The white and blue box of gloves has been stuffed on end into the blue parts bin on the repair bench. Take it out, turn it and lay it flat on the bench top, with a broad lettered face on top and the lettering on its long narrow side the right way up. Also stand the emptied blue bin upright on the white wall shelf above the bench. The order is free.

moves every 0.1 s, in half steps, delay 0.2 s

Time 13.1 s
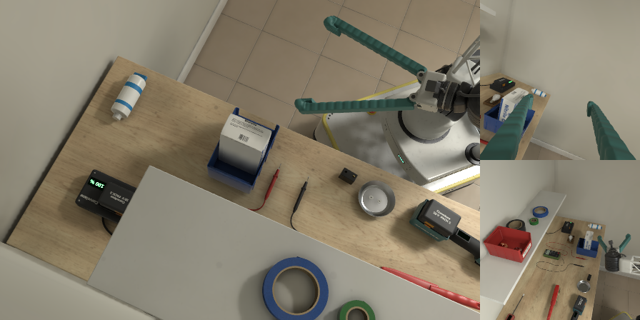C572 R562786404417537542533471590190e721717463

hold
R498502498498502498500
R496502497493506495472
R489506493487514490500
R485508490478522487500
R476514485470530482500
R472516483461538479500
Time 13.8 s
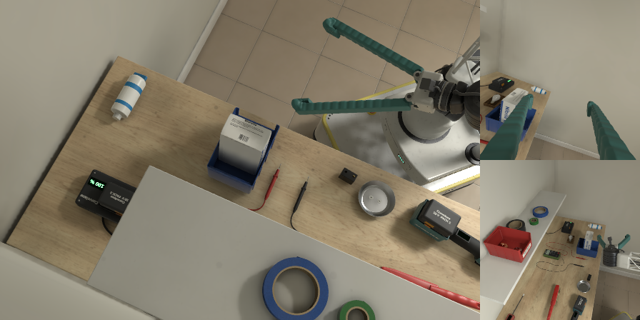C572 R560787403422544544537476590190e720717459

R467518480457542477500
R469516478455542479500
R469516478455540481500
R469516480458540483500
R469518478458542483500
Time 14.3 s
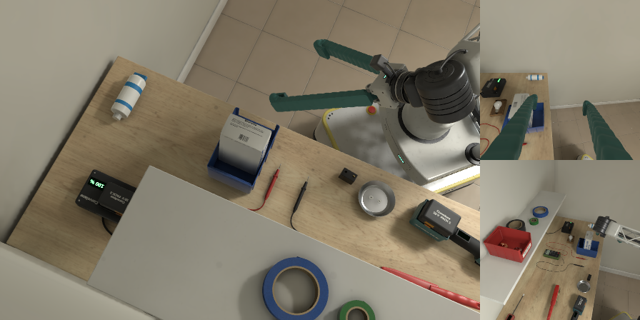C572 R553791398451575544564498576162e704715438

R471518477456542485500
R471516479454542487500
R469516480454540489500
R467516478452540490500
R469516476451542492500
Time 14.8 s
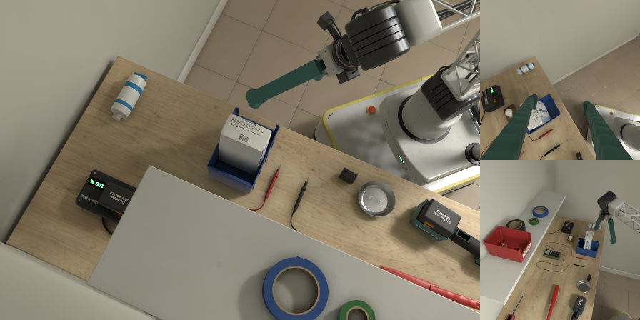C572 R545795392477595521589511544162e684717427

R469514478451544492500
R467514476449544494500
R465516476447544496500
R467514476445544499500
R467514474445544499500
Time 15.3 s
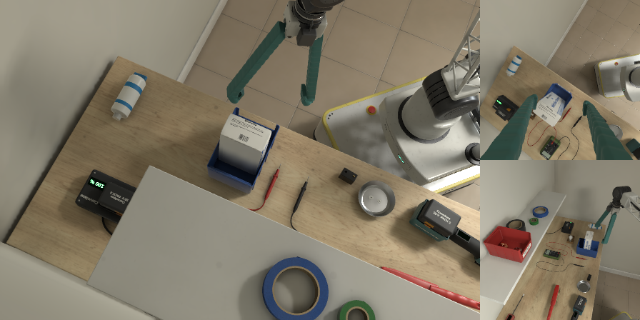C572 R536799386487598483599513500162e674718431

R467514478449540498500
R474510481458534501500
R480508486470526502500
R489506489480518502500
R491506495488510501500
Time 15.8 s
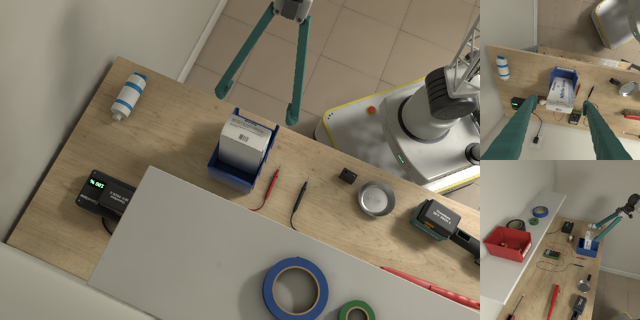C572 R528802380477583449593502462162e680717438

hold
R500500498
hold
hold
R500510496
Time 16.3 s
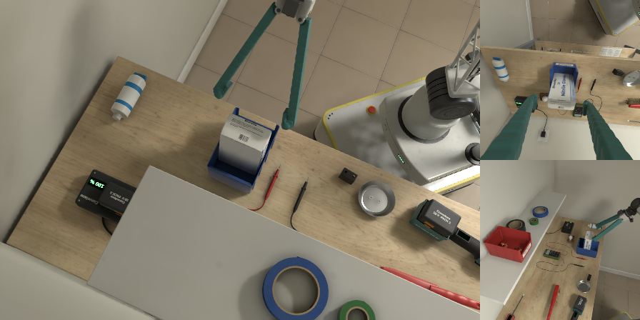C572 R527803379473579444590500456162e683716439

R497522488
R493540479
R490554471
R488564467
R486568465
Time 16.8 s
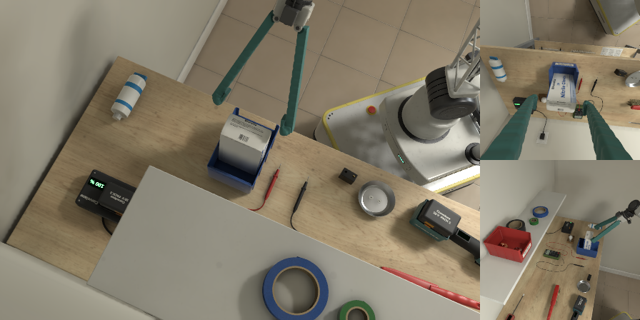C572 R526809376473579445590500456162e682716438

R486560469
R489548477
R494530485
R495518491
R500508496
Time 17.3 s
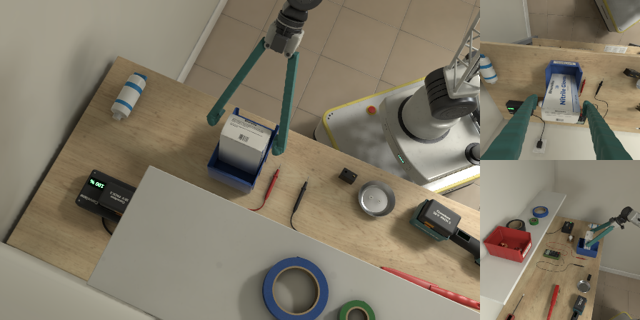C572 R522824369474579445590500457162e677717437

hold
hold
R500500500500502500466
hold
R500498500500500500500
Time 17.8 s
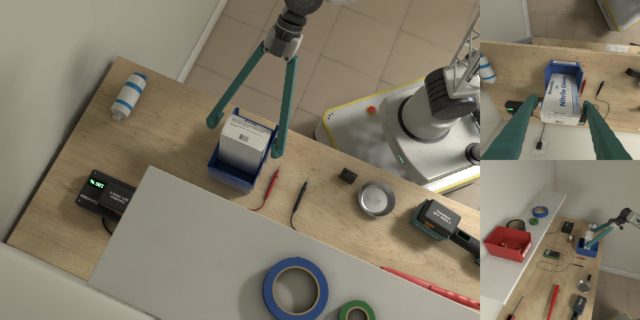C572 R522826368473579445590500456162e676717436

hold
hold
hold
hold
hold
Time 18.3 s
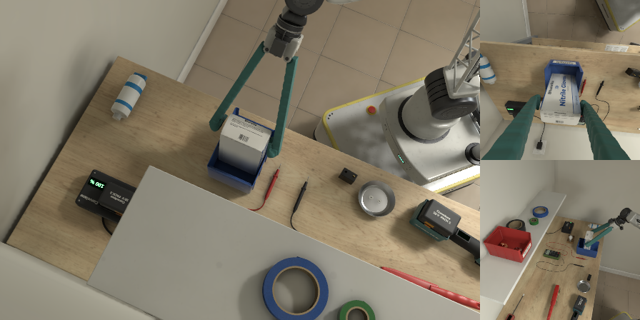C572 R522826368473579445590500456136e676717436

hold
hold
R500494500
R500482500
R500460500
R500440500
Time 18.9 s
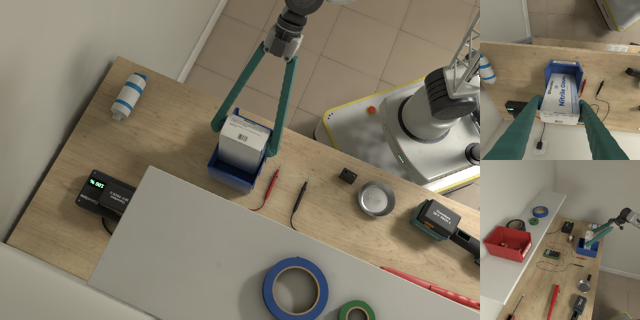C572 R522825368473579445590500456130e676717436

R500416500
R500402502
R498396504
R491402507502500500500
R478418521506498497500
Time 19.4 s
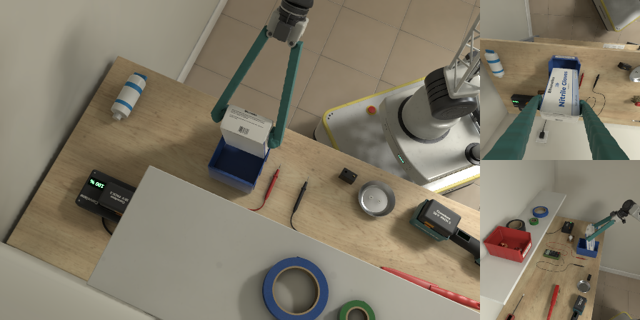C572 R522806368473579445590500456130e678717436

R466438536507498495500
R448462557511498495500
R438480568515498494500
R431500575517498492500
R431514575517498492500
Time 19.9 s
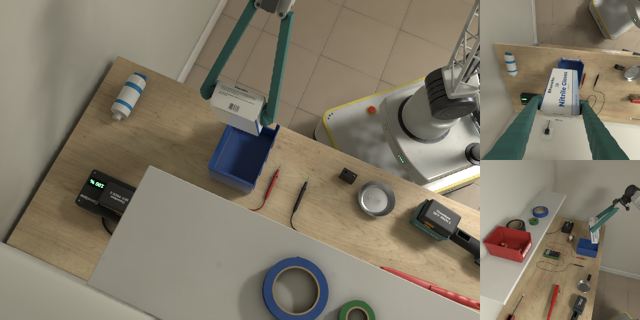C572 R514789377477584451590500457130e668719436

R432532571515498494500
R440548566511498495500
R443566561508500497500
R447576559506500497500
R450578554506500499500
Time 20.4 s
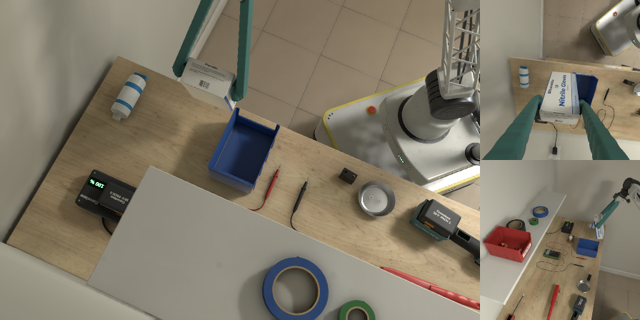C572 R497797395484591462591499459130e642726437

R450580554506500499500
R457570547506500499500
R465558541
R475538529504500500500
R484522520
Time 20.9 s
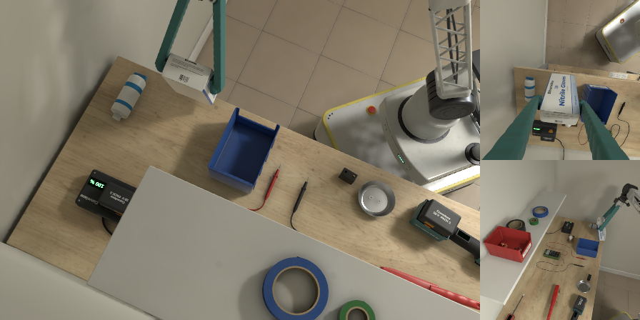C572 R484817409486593465591499460130e628732441

R493510507
hold
R502496500
hold
R500498500502500500500
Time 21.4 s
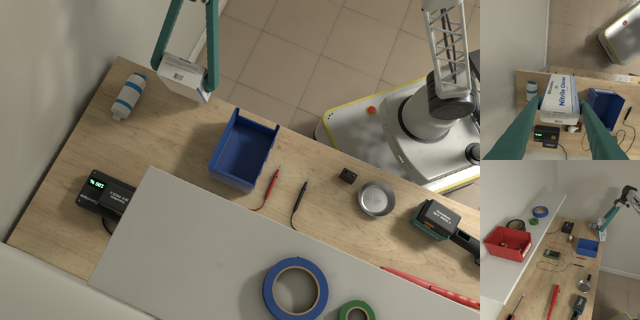C572 R481822412486593466591499460130e624734442

hold
hold
R500502500
R500506498
R494512487
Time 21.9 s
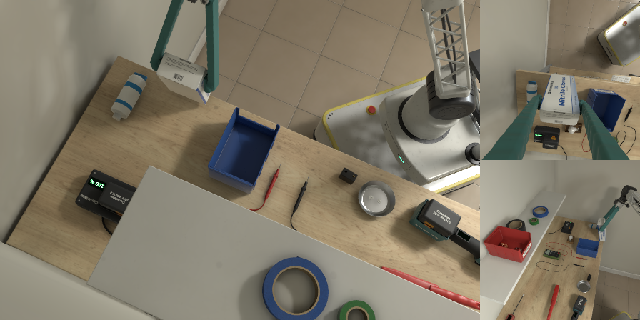C572 R481822412486593467591500460130e624734442

R489516473
R480520454
R474520439
R466522421
R461530414
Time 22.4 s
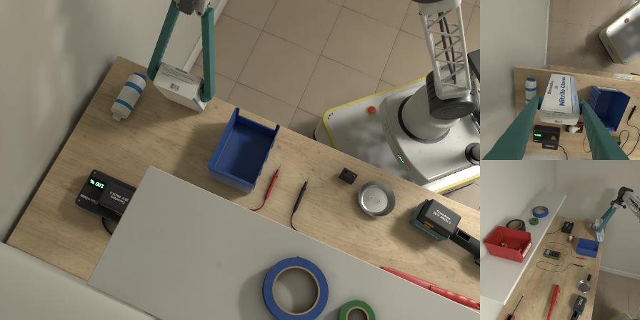C572 R478826405486593467591500459130e622735440

R459540412
R462550416
R464560422
R467564429
R470572437
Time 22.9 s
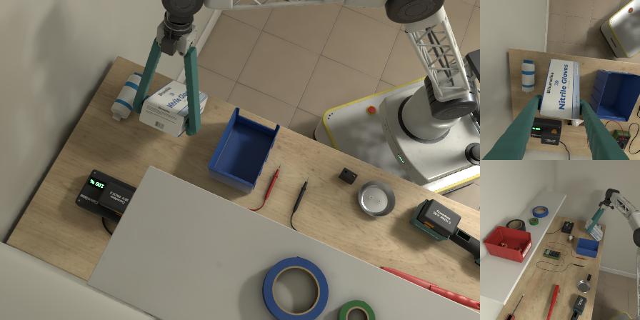C572 R469835383487594469591499459130e612742430

R475574445
R480572454
R485566463
R489554475498502502500
R492540485
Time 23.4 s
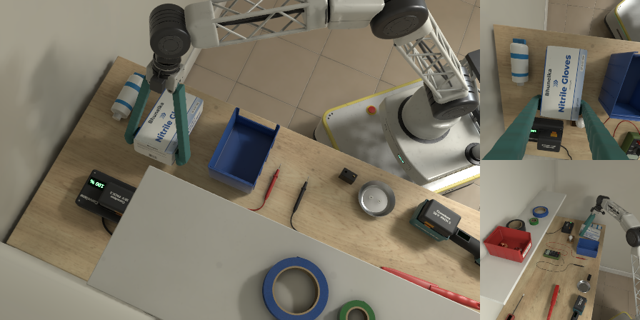C572 R462853368486594468592500460130e603748423

R497522492
R500512496
R500504498
R500500500
hold
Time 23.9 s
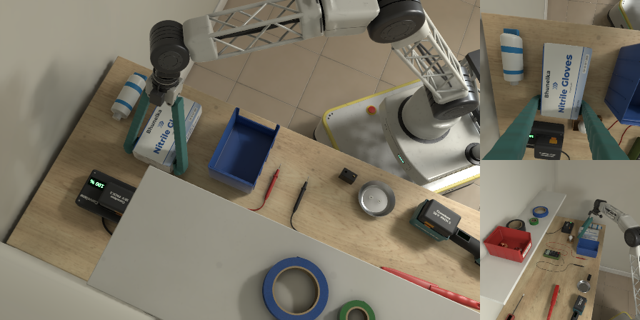C572 R460861365485593468591500459130e602749421

hold
R500500500498500500522
hold
hold
hold
hold
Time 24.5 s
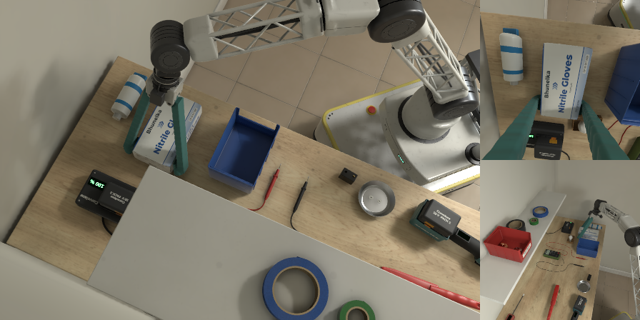C572 R460862365485593467591500459134e602749421

hold
hold
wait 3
R502488502
R503474506500500500530
R506450513
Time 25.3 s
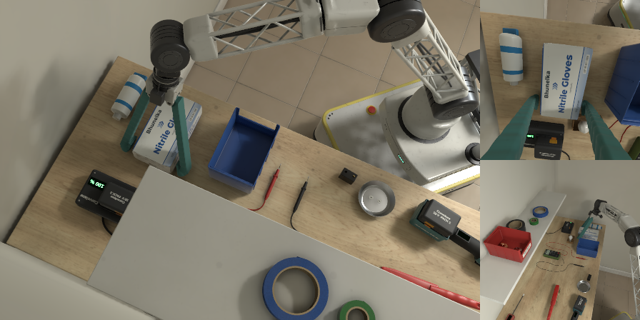C572 R460862365485593467591500459152e602749421

R508434517498500500500
R515416520492500503500
R521408524487500506500
R537412522481500508500
R554430516477500509500
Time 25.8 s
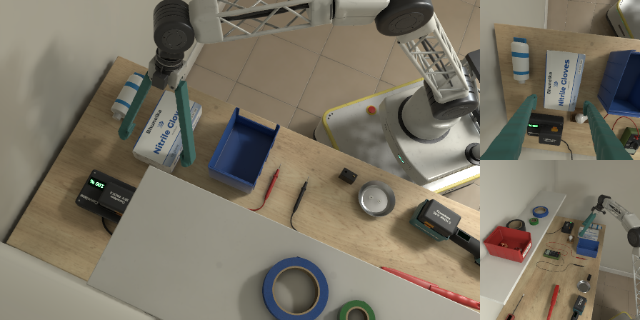C572 R462846369484592464591500459169e606746424

R576450511473500511500
R590464509473500511500
R602472508473500511500
R606480507473498511500
R610486507473498509500
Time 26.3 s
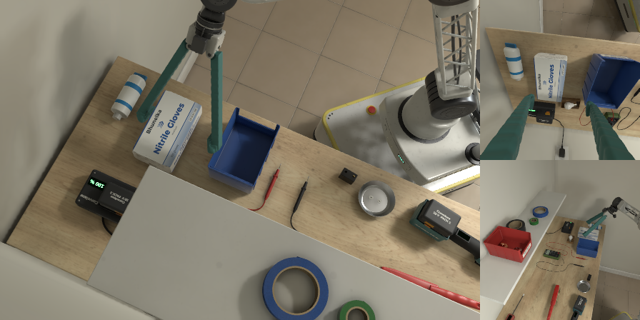C572 R480831373474579445591501459182e631731435

R609494505473498509500
R609502505475498509500
R609504505475498509500
R599506504479496507500
R583506504482496504500
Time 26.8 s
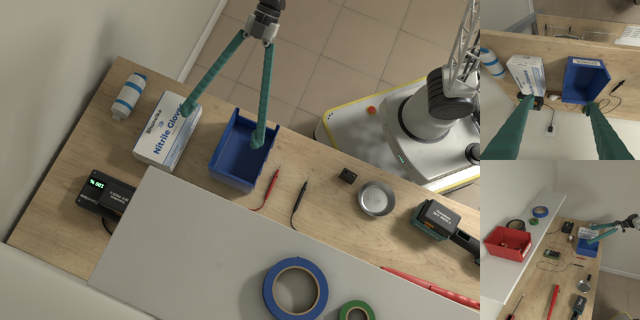C572 R509829374465559427591501458182e662720442

R559506501488496501500
R538504501492496501500
R520502498
R506500499
hold
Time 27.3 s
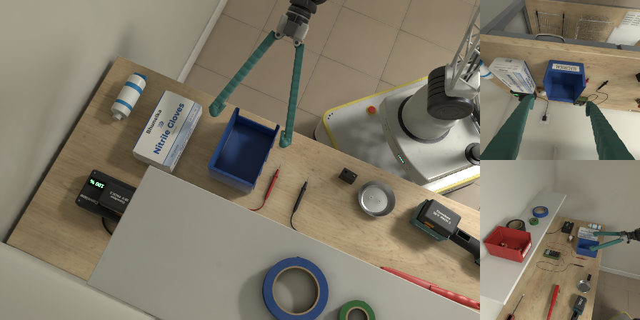C572 R526830375463546419591501458182e675718443

hold
hold
R497508494
R496516486
R491530477
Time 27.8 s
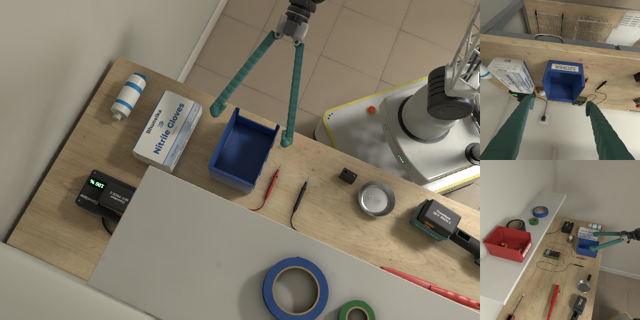C572 R526830375464547419591500459182e675718443

R488538469
R485548462
R485548460
R483544464
R486534471
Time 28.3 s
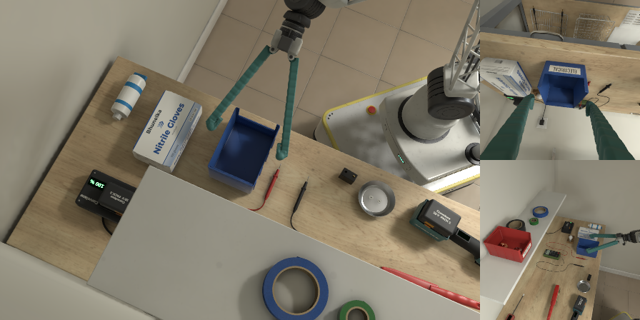C572 R523839368464547419591500460182e668719443

R494524481
R497516488500500500500
R498506496
hold
hold
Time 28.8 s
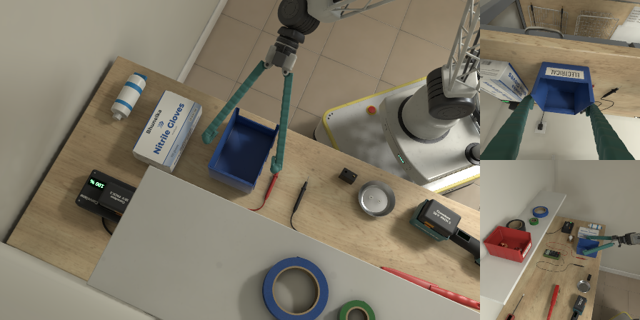C572 R521847362464547419592500460182e661720441

R502500500500500500465
hold
hold
hold
hold
hold
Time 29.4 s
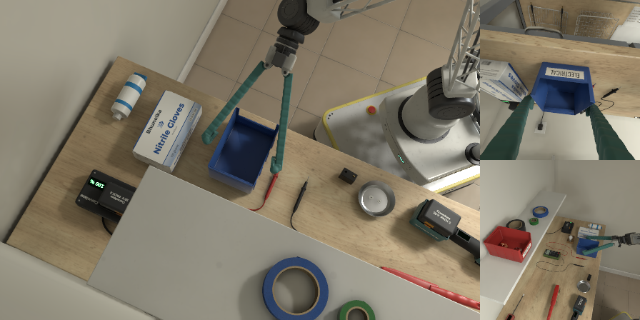C572 R521847362464547419592500460179e661720441

hold
hold
hold
hold
hold
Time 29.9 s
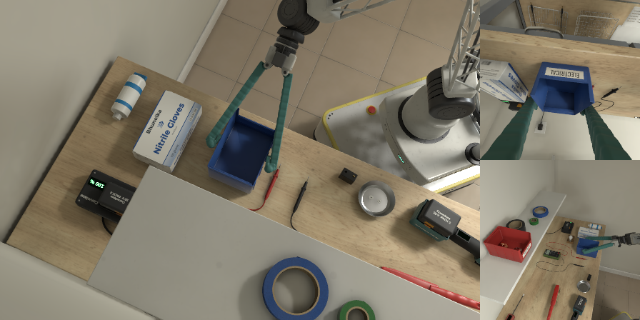C572 R521847362464547419592500460151e661720441

hold
R500494500
R500486500
R500470500
R500454500
R500434498
R499420494
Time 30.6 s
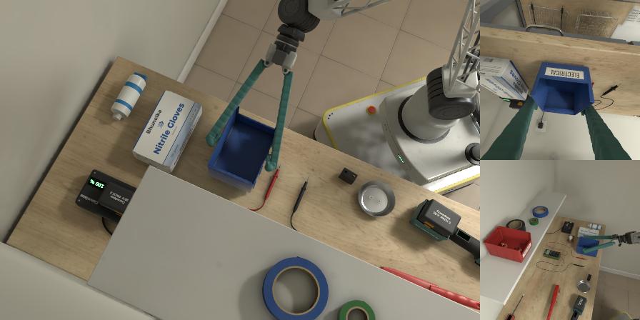C572 R520843362465547419592500460151e663720441

R499414488
R496414482
R497424478
R497438478
R498458482
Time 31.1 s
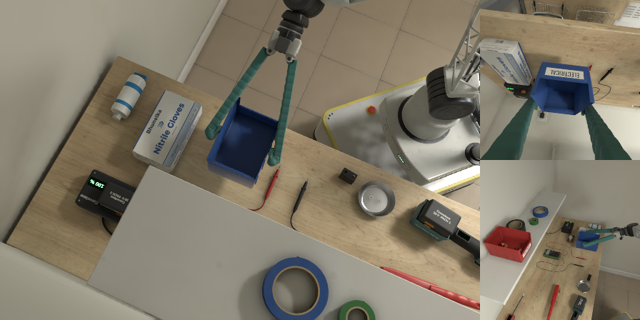C572 R520822359465548420592500460151e673718440

R499472488
R499486494
hold
hold
hold
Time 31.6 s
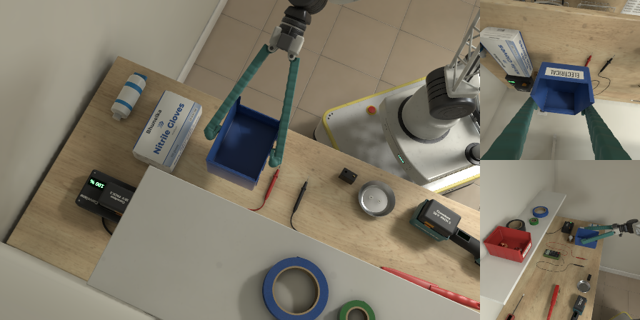C572 R520814355464547419592500460151e677717439

R500492498
R500482496
R499466492
R499452490
R498438486
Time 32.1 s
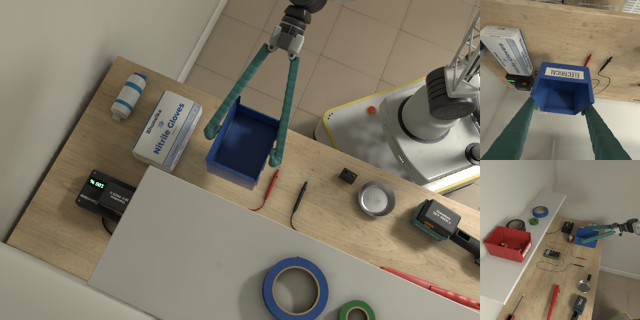C572 R519812355465547419592500460151e677717439

R498424482
R497412478
R497400476
R497394474
R497392474
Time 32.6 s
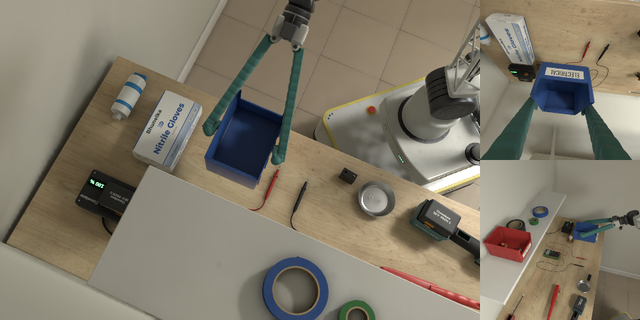C572 R519793350465548420592500460151e681717438

R495394472
R495394472
R497394474
R497392474
R497394474
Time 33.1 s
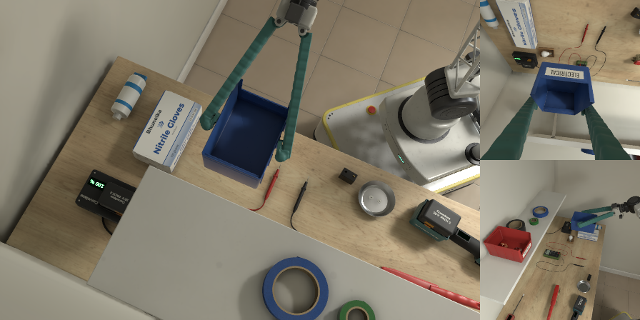C572 R518765343465549420592500460151e683716437

R495394472
R495394474
R497394472
R497394474
R495396474
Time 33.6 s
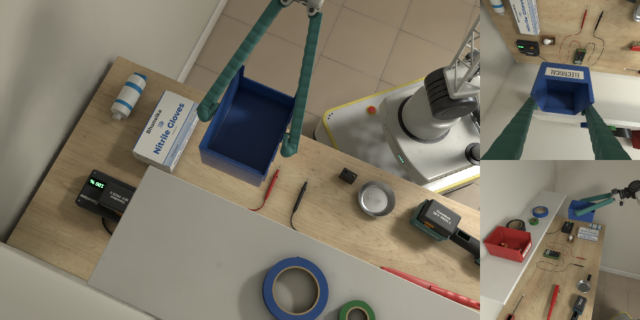C572 R517738337465549420591500459151e679717436

R497406476494500503500
R497418478
R498430482
R496446486
R497462490
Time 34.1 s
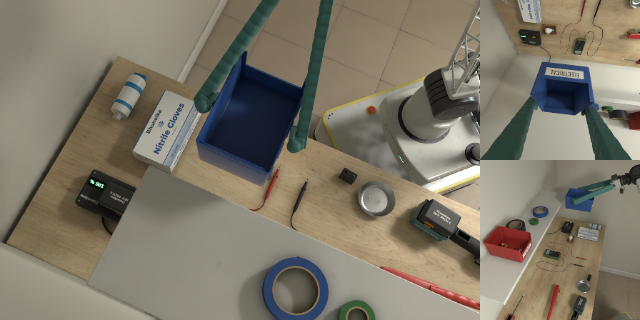C572 R516713331464548420591500459151e669719433

R500474496
R500488498
R500496500
hold
hold
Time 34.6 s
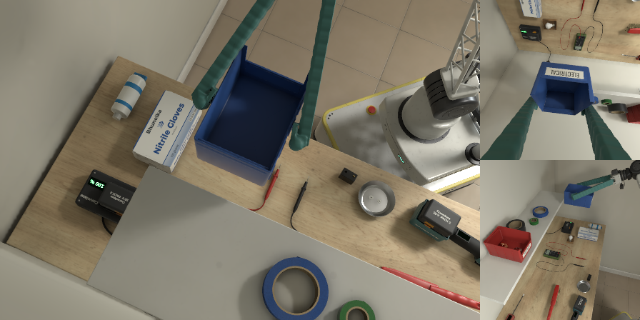C572 R515706329464546419591500459151e664720432

R500498500502500500500
hold
hold
R497500490
R491502479
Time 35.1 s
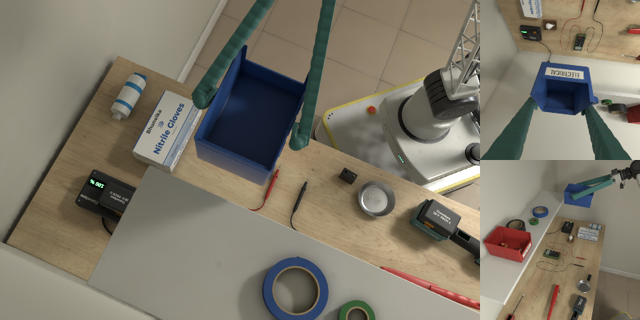C572 R515706329464547419591500459151e664720432

R481504460
R473504443
R464504422498500500500
R461504410
R458504404
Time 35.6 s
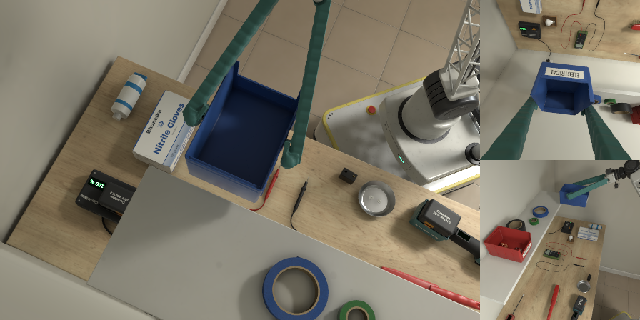C572 R511707319464548420591500459151e658721429

R458502404
R456502403
R456502405
R459504408
R464506416
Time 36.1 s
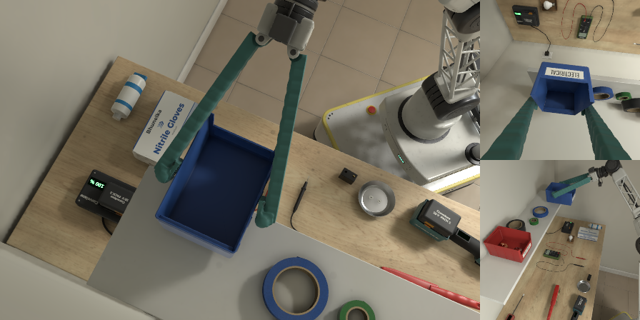C572 R500708294464548420591500459151e640729416

R467508425
R472508437
R478510452
R486514465
R492514481
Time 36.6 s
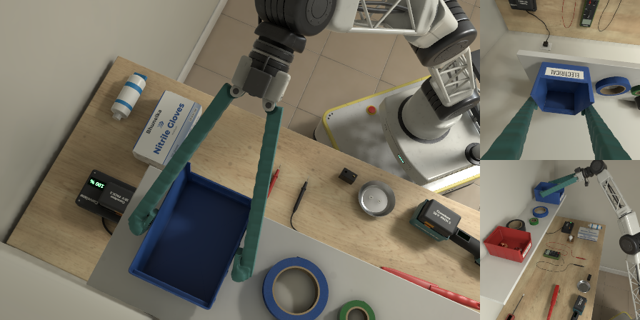C572 R491711274464548420591500459151e622740402

R495516493
R500512500
R502506502
hold
hold
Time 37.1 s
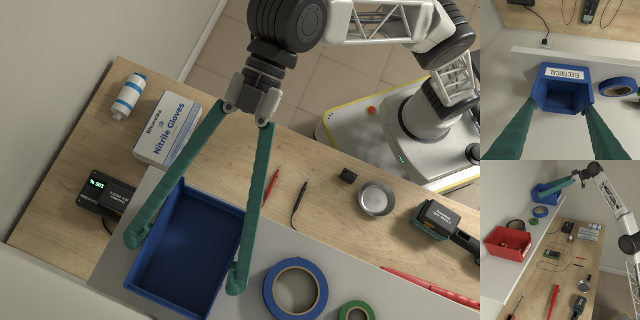C572 R489714271464547419591500459151e622740400

hold
R498506498500500500516
hold
hold
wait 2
R500498502
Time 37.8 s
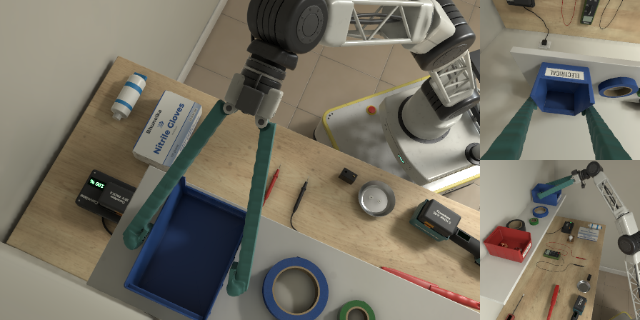C572 R489715270464547419591500459158e621741400

R500496504
R503492508
R508482517
R514470529
R519456542
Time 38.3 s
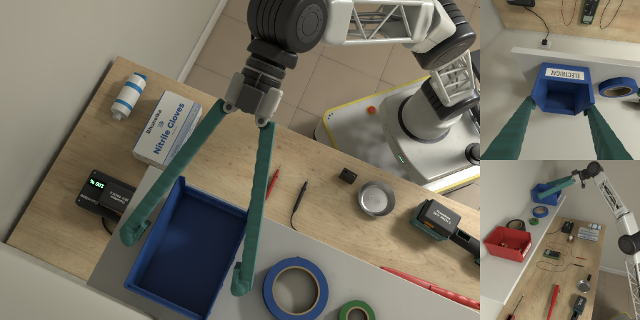C572 R489714271464547419591500459167e622740400

R525448555
R531446569
R536450582
R541460590
R544470597
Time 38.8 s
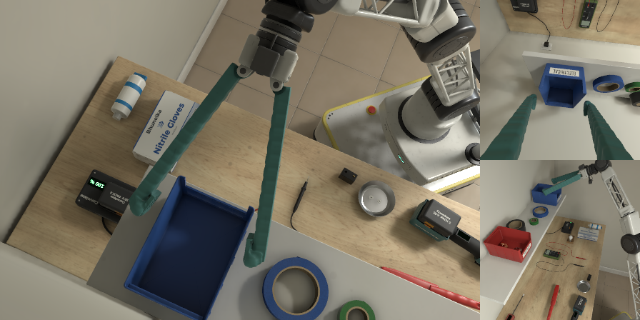C572 R495704283464547419591500459167e623739405

R544476593
R538480582
R528488563
R519492544
R511496523
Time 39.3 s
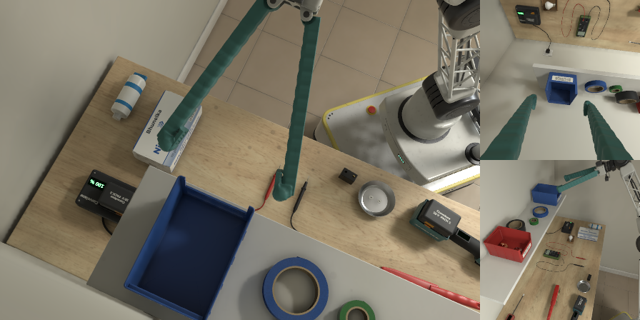C572 R505695306464546419591500460167e638729420

R505500507
hold
R500500500
hold
hold
